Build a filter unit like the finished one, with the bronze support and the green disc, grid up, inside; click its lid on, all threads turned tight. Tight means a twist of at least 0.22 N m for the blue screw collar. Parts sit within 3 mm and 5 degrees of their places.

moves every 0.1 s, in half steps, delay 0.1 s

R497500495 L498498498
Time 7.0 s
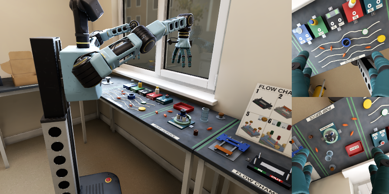C521 R553542500500600500471500596112t519434631i519566631m481566631r481434631e499510451 L480547593500600500529500404112t519566631i519434631m481434631r481566631e408517593

B501500503
B503498512
B507496524
B511495537
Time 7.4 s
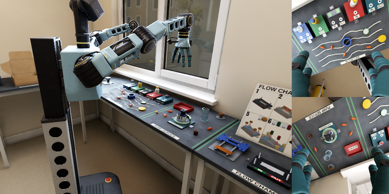C521 R553542503500600500468500595112t519434631i519566631m481566631r481434631e500511453 L478547594500600500532500405112t519566631i519434631m481434631r481566631e407517592

B514494547
B516493557
B519492564
B521491571
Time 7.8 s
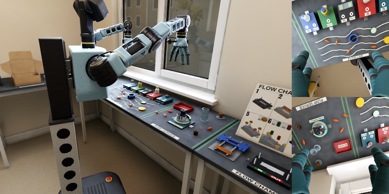C521 R553542523500600500454500589112t519434631i519566631m481566631r481434631e507511464 L465547602500600500546500411112t519566631i519434631m481434631r481566631e396517589

L499498496 B522491575
B523491577
B523491577
B522490576
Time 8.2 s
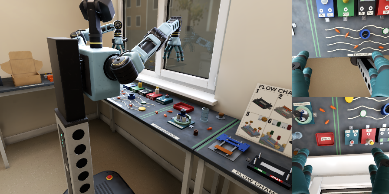C521 R547542552500600500436500577112t519434631i519566631m481566631r481434631e515511484 L444547609500600500564500423112t519566631i519434631m481434631r481566631e380517582

B521491573
B519492567
B517493559
B515493550
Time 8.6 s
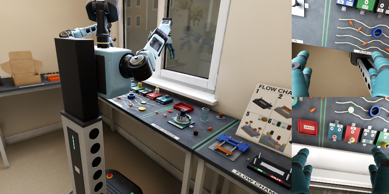C521 R536542578500600500421500561112t519434631i519566631m481566631r481434631e519511505 L423547612500600500579500439112t519566631i519434631m481434631r481566631e365517571

B512495540
B508496529
B504498516
hold
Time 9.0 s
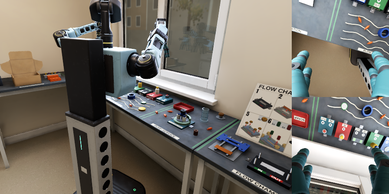C521 R528542590500600500415501552112t519434631i519566631m481566631r481434631e519511517 L412547611500600499585500448112t519566631i519434631m481434631r481566631e358517563

hold
hold
hold
hold
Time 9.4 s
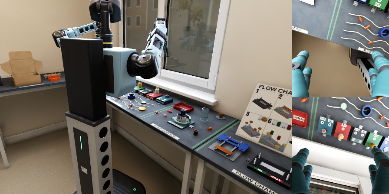C521 R527542590500600500415500552112t519434631i519566631m481566631r481434631e519511518 L411547611500600500585500448112t519566631i519434631m481434631r481566631e358517563

hold
hold
R517506480t500503500i500497500m500497500r500503500 L516510486500496500500t500497500i500504500m500504500r500496500
R536514465t500512500i500488500m500488500r500512500 L534524477502492500500t500488500i500512500m500512500r500488500e504512511
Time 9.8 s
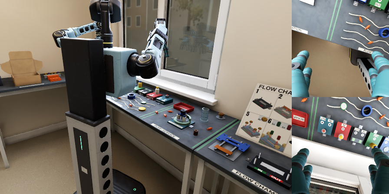C521 R527542590500600500415500552112t519434631i519566631m481566631r481434631e519511518 L412547611500600500585500448112t519566631i519434631m481434631r481566631e358517563

R562522441e601444427 L559544461502486500500t500488500i500512500m500512500r500488500e507520517
R581530424t500511500i500489500m500489500r500511500 L579558450502480500500t500489500i500511500m500511500r500489500e514524525
R591536413t500511499i500490499m500490499r500510499e614476411 L590568442500478500500t500489500i500511500m500511500r500489500e522518528
R595540410t500511500i500489500m500489500r500511500e603490411 L597572440500476498500t500489500i500511500m500511500r500489500
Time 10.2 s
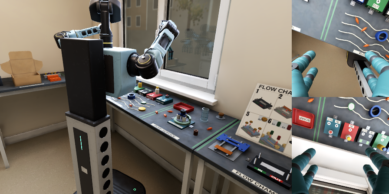C521 R538546581501600500415501552089t519448631i519553632m481553632r481447632e533502507 L422554605499600501590501456089t519552631i519447631m481447631r481553631e359520565

R595542410t500511500i500489500m500489500r500511500e599506415 L597574439498476498500t500489500i500511500m500511500r500489500
R597544410t500512500i500488500m500488500r500512500e590518417 L599576439498474498500t500489500i500511500m500511500r500489500
R597546410t500512500i500489500m500489500r500511500 L599576437498474498500t500489500i500511500m500511500r500489500
R599548411t500512500i500489500m500489500r500511500e571534420 L599576437500474498500t500489500i500511500m500511500r500489500
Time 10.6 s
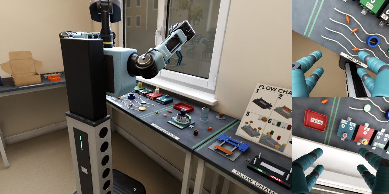C521 R554553567500600500415500552062t519462631i519540631m481540631r481460631e551502491 L438567596499600500595501469063t519538631i519460631m481460631r481540631e365518570

R599548413t500512500i500488500m500488500r500512500e564540419 L599576437500476498500t500495500i500511500m500511500r500489500
R599548413t500505500i500488500m500488500r500512500 L597576439500476498500t500495500i500505500m500505500r500495500
R597550414t500505500i500495500m500495500r500505500e550548427 L597578439499474496500t500499499i500501499m500501499r500499499
R597552414t500503500i500494500m500494500r500506500e544552426 L599578439499474496500t500493498i500507498m500507498r500493498
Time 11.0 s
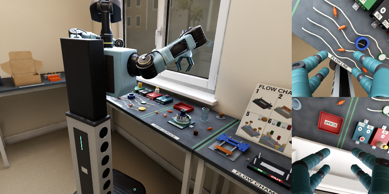C521 R572562552500600500415500552037t519474631i519527632m481527632r481473632e562507477 L454580585498600500599502483044t519530631i519469632m481470632r481531632e378513576

R594554416t500506499i500493498m500493498r500507498 L599578439500474498500t500499500i500501500m500501500r500499500
R594556416t500501499i500498499m500498499r500502499 L599578439500476498500t500496500i500507499m500507499r500493499
R594560416t500501500i500499500m500499500r500501500e526556439 L597578439500476498500t500501501i500499501m500499501r500500501
R592560416t500499501 L597578440501476496500
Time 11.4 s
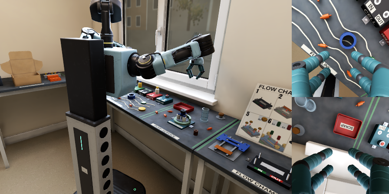C521 R588571538500600500414500552029t519478630i519523630m481523630r481477630e569516464 L471593575498600500600502498037t519526631i519474631m481474631r481527631e397511580

R592562418 L595578440501474496500t500502500
R590564419 L595580440501474496500i500499500m500499500r500501500
R588570421 L594580442500474498500
R585574422 L590578445500476498500
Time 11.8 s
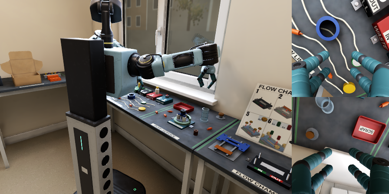C521 R604582524499600500414500552030t519477632i519523631m481523631r481477631e572525455 L487607566499600500599501513040t519528631i519472631m481472631r481528631e419516581

R581580426 L576570453500480498500
R576586429 L559556463501484496500
R569594436 L534536479
R557598446
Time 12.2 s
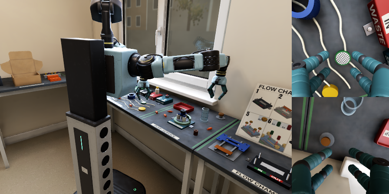C521 R618597512499600500414499552030t519477632i519523631m481523631r481477631e573531450 L500618558499600500597501524040t519528631i519472631m481472631r481528631e436524577

R541592462 L502506498500498498500
R524576477 L498500500
R510548489
hold
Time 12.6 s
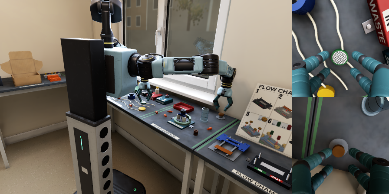C521 R625612505499600499414500552030t519477632i519523631m481523631r481477631e574536452 L501620557500600500597500525040t519528631i519472631m481472631r481528631e438525577

hold
hold
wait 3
R494496501 L496498499
hold
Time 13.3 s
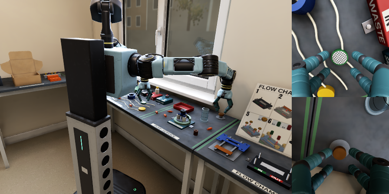C521 R626614505500600500414500552030t519477632i519523631m481523631r481477631e574537452 L501619557500600500597500525040t519528631i519472631m481472631r481528631e438525577

hold
L496500499
hold
hold
R499508496 L496506499e507500497
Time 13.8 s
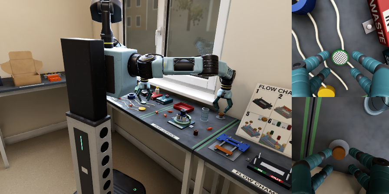C521 R625613505500600500414500552030t519477632i519523631m481523631r481477631e574537452 L501620557500600500597500525040t519528631i519472631m481472631r481528631e438525577

R499518492 L496514499
R499528492 L496522499
R499530494t500502500i500499500m500499500r500501500 L496526499i500501500m500501500r500499500
R498526498t500505499i500494499m500494499r500506499 L498522500t500497500i500506499m500506499r500494499
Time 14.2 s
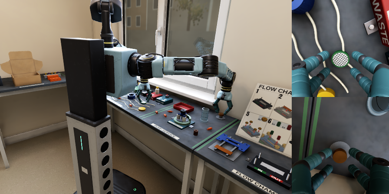C521 R626617505500600500414500552030t519477632i519523631m481523631r481477631e574538452 L501622557500600500597500525040t519528631i519472631m481472631r481528631e439525576

R496518497t500503500i500497500m500497500r500503500 L498516500i500503500m500503500r500497500
Rt500504499i500494499m500494499r500506499 Lt500497499i500505499m500505499r500495499
R496502499t500499500i500500501m500500501r500500501 Lt500500501i500500501m500500501r500500501
Rt500499500i500501500m500501500r500499500 Lt500500501i500499500m500499500r500501500
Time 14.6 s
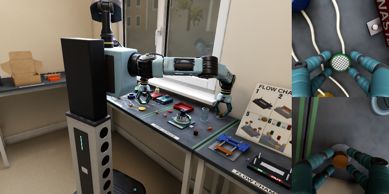C521 R626620504500600500414500552021t519481631i519519631m481519631r481481631e574539453 L501625557500600500597500525033t519525630i519476631m481476631r481524631e440527576

Rt500504500i500496500m500496500r500504500 Lt500496500i500504500m500504500r500496500
Ri500495500m500495500r500505500 Lt500494500i500505500m500505500r500495500
Rt500505500 Lt500494500
Rt500505500i500495500m500495500r500505500 Lt500495500i500505500m500505500r500496500
Rt500505500i500495500m500495500r500505500 Lt500495500i500505500m500505500r500495500
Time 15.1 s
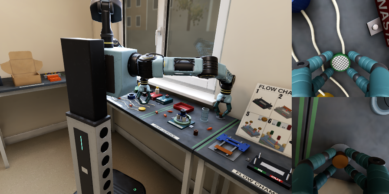C521 R626620504500600500414500552014t519485631i519515631m481515631r481485631e574539453 L501625557500600500597500525025t519521631i519480631m481480631r481520631e440527576

Rt500505500i500495500m500495500r500505500 Lt500497500i500505500m500505500
Rt500502499i500496498m500496498r500504498 Lt500498499i500503499m500503499r500497499
Rt500504497i500491496m500491496r500509496 Lt500495498i500508497m500508497r500492497
Rt500507496i500487494m500487494r500513494 Lt500491497i500513495m500513495r500487495
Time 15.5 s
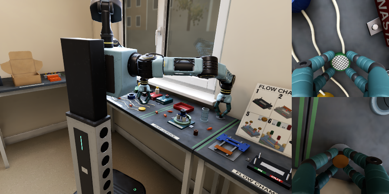C521 R626620504500600500414500552008t519489631i519512632m481513632r481488632e574539453 L501625557500600500597500525020t519518631i519482631m481482631r481518631e440527576

Lt500493497i500511496m500511496r500489496
R498494500r500511495 L498500500t500496499i500506498m500506498r500494498
R498478500 L498488500t500497499i500506498m500506498r500494498
R496454497m500490495 L498470500t499496499i500508498m500507498r500493498
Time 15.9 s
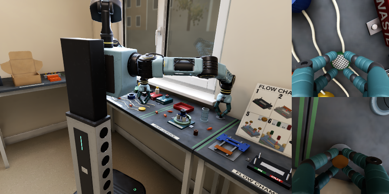C521 R626620504500600500414500552005t519489630i519510630m481510630r481489630e574539453 L501624557500600500597500525010t519513629i519487630m481487629r481513629e440527576

R487422490 L496442499t499495498i500509497m500508497r500491497
R479396480 L496420499t499494498i500510496m500509496r500490496
R468380473 L496418497m500510496
R461376467 L496430497
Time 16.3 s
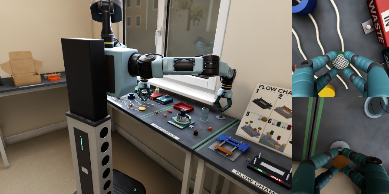C521 R625610503500600500414500552005t519489630i519510630m481510630r481490630e574536448 L501617557500600500597500525010t519513630i519487630m481487630r481513630e437523577

R457376465 L498456500
R457382463 L498478500
R461398467 L498492500
R468420473
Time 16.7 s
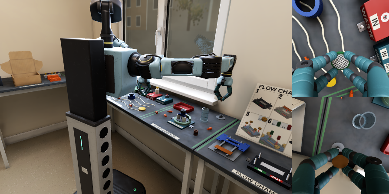C521 R618589498501600500414500552005t519489630i519510630m481510630r481490630e571535437 L501608557500600500597500525010t519513630i519487630m481488630r481513630e435518576

R479450482500500502500
hold
hold
hold
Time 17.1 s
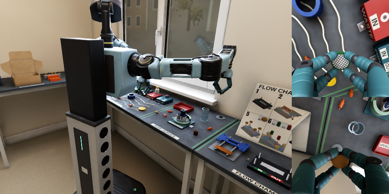C521 R614579495500600501415500552005t519489630i519510630m481510630r481490630e570536433 L501607557500600500597500525010t519513630i519487630m481488630r481513630e435518576

hold
B500502500
B502507500
B505514500
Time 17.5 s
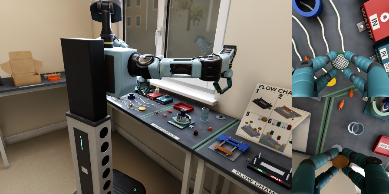C521 R614579495500600500415500552005t519489630i519510630m481510630r481490630e570536433 L501607557500600500597500525010t519513630i519487630m481488630r481513630e434518577

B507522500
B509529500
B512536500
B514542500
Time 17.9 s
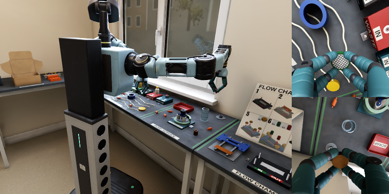C521 R608579501500600500415500552005t519489630i519510630m481510630r481490630e564536440 L495607564500600500597500525010t519513630i519487630m481488630r481513630e428518584

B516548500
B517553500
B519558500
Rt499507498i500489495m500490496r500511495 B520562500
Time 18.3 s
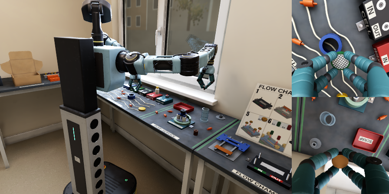C521 R595579518500600500415500552003t519490630i519510630m481509629r481490630e550536456 L481607580500600500597500525010t519513630i519487630m481488630r481513630e415518600

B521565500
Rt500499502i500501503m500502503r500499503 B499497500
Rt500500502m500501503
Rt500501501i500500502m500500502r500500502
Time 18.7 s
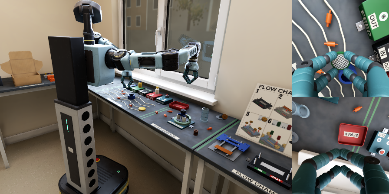C521 R576576537501600498415502553000t518493629i519506629m481506629r481493629e535536471 L464608601501600498597499524010t519513630i519487630m481488630r481513630e401518617

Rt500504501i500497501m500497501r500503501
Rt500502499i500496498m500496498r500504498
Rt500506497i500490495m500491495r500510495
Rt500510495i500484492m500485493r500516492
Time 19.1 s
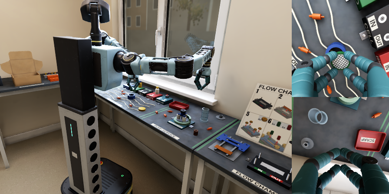C521 R592581519498600503415497553000t519493632i519507632m481507631r481493632e542536463 L478606583498600503597501524010t519513630i519487630m481488630r481513630e408518608

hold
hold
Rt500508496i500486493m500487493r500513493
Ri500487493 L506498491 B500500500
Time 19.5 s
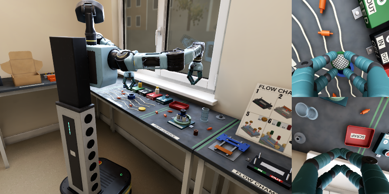C521 R584578530500600499414500552000t519494631i519505631m481506631r481495631e541536466 L471608592500600500597500525010t519513630i519487630m481488630r481513630e405518610

R493496507m500488493
Rt500507496r500512493
Ri500488493m500489493
Rt500506496m500489494
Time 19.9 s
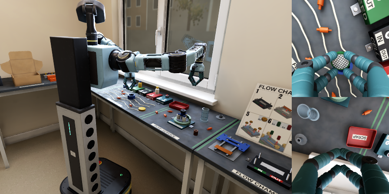C521 R585579529500600500414500552000t519494630i519505631m481506630r481495630e541536467 L471608591500600500597500525010t519513630i519487630m481488630r481513630e405519610

R503502492i500489493m500490494r500511493
R494502487t500502498i500495496m500495496r500505496
R486506475t500489501i500510500m500510500r500490500
R475516453t500478502i500524502m500523502r500477502
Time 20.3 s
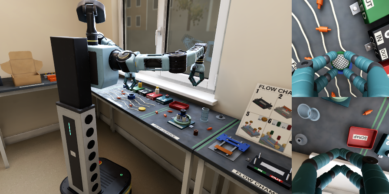C521 R585579528500600500414500552000t519493630i519505629m481506629r481494629e541536466 L472608591500600500597500525010t519513630i519487630m481488630r481513630e405518610

R469526430t500477501i500526502m500525502r500475502
R463532413m500518501
R460536407t500494500i500509500m500508500r500491500
R463532415t500499500r500498500
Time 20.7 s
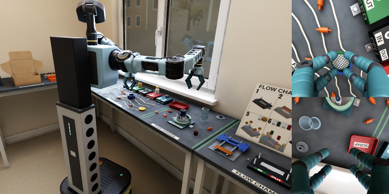C521 R581583518500600500414500552041t519470631i519528631m481528631r481472631e536543457 L472608591500600500597500525010t519513630i519487630m481488630r481513630e405518610

R469526430t500501500i500499500e459548453
R477516454i500499500m500499500r500501500e472532471
Rt500502500
R493502491i500499500r500501500
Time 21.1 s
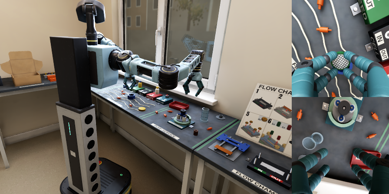C521 R576588506500600501414500552044t519470631i519530631m481530631r481470631e529551447 L471608591500600500597500525010t519513630i519487630m481488630r481513630e405519610

Rm500499500
Ri500499500r500501500
Rt500501500i500499500m500499500r500501500
Ri500499500m500499500r500501500 B500498499
B498491495
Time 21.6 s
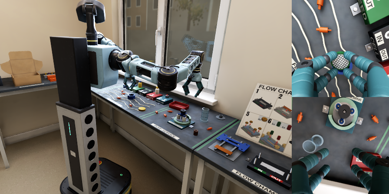C521 R575589504500600500414500552041t519471631i519529631m481529631r481471631e528552447 L472608591500600500597500525010t519513630i519487630m481488630r481513630e405518610

B495480489
B491468483
B489458478
B487451474
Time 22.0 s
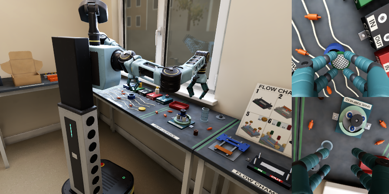C521 R582588492500600500416500555040t519472631i519529631m481529631r481471631e532552437 L481608582500600500598500522010t519513630i519487630m481488630r481513630e414518604

B486448472
B486448472
B487452474
B489460478
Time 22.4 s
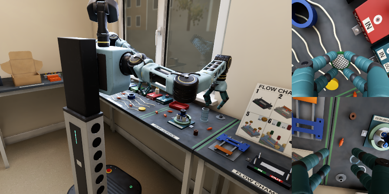C521 R597589460500600500421499562040t519472631i519529631m481529631r481471631e541552412 L504608558500600500599500513010t519513630i519487630m481488630r481513630e438518588

B492470483
B496482489
hold
hold
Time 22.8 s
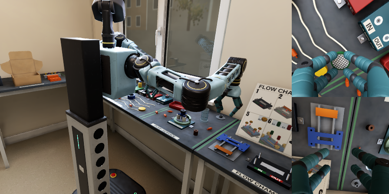C521 R603589443500600501424499565040t519472631i519529631m481529631r481471631e546551395 L514607546500600501600500509010t519513630i519487630m481488630r481513630e451518576

hold
hold
hold
hold
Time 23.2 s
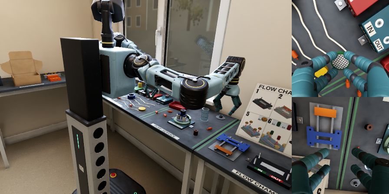C521 R602588445500600500424500565040t519472631i519529631m481529631r481471631e546551395 L514608547500600500600500509010t519513630i519487630m481488630r481513630e452518576

hold
hold
hold
hold
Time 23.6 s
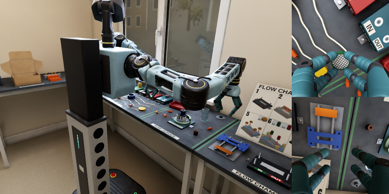C521 R602588445500600500424500565040t519472631i519529631m481529631r481471631e546552395 L514608547500600500600500509010t519513630i519487630m481488630r481513630e452518576

hold
R502494512489490502500t500505500i500495500m500495500r500505500
R506490527479480507500
R510486540470470509500i500495500m500495500r500505500
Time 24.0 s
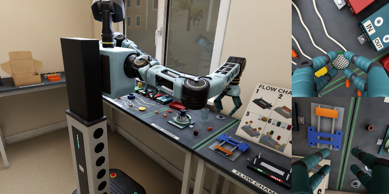C521 R602588445499600497422501563036t519474631i519527631m481527631r481473631e547551396 L514608547500600500600500509010t519513630i519487630m481488630r481513630e452518576

R511486542468468509500t500503500i500494499m500495499r500506499
R514488541468468509500t500500501i500499500m500499500r500501500
R514488539468468509500t500500501
R514490537468468509500t500499500
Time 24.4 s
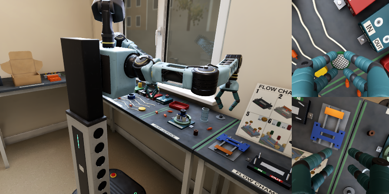C521 R605586452495597478412506547029t519477631i519522631m481523631r481478631e556542405 L514608547500600500600500509010t519513630i519487630m481488630r481513630e452518576

R514490537468468509500
R514492537466468509500
R517492535468468509500
R517494533468468509500
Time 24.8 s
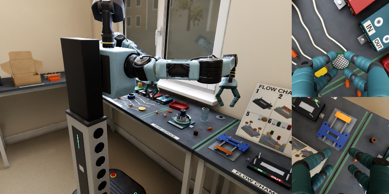C521 R608585458495591459404508528030t519476631i519523631m481523631r481477631e564535417 L514608547500600500600500509010t519513630i519487630m481488630r481513630e452518576

R517494531468468509500
R517496531468468509500
R520496529468466509500e516482579
R520498529468466509500e512484579
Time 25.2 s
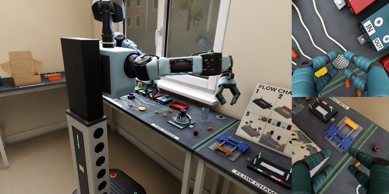C521 R612584463499581442401505509030t519476631i519523631m481523631r481477631e568531430 L514608547500600500600500509010t519513630i519487630m481488630r481513630e452518576

R520498527468466509500
R522498526466468509500
R522500526468468509500
R523500524468468509500
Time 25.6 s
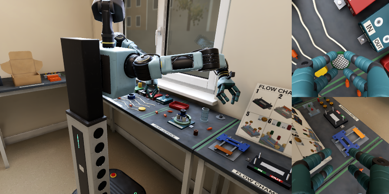C521 R616584467507569428401499489030t519476631i519523631m481523631r481477631e570529443 L514608547500600500600500509010t519513630i519487630m481488630r481513630e452518576

R523502522468468509500
R525502520468468507500
R525504520468466509500
R527504519468466509500
